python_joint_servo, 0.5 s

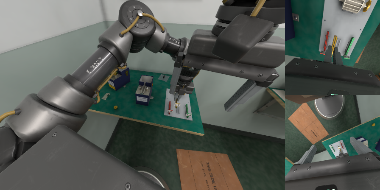R joints 155 7 -99 111 -57 59 -153, 316 -17 364, 0 0 -100, 0 100 0, 110. L joints 116 -5 -124 79 -59 31 7, 563 17 93, 1 0 -100, 21 -98 0, 7. Torso joints 622. Base. Head 26 45. Camera 123 35 520, 63 31 -71, 44 -90 0
right.servo_j([2.705, 0.122, -1.729, 1.930, -1.004, 1.030, -2.677])
right.gripper.move(0.110)
left.servo_j([2.017, -0.081, -2.161, 1.384, -1.026, 0.542, 0.129])
left.gripper.move(0.007)
torso.move(0.622)
base.move(0.000, 0.000, 0.000)
head.move(0.452, 0.793)

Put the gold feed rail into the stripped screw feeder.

left.servo_j([2.182, 0.226, -2.177, 1.617, -1.094, 0.571, -0.008])
left.gripper.move(0.000)
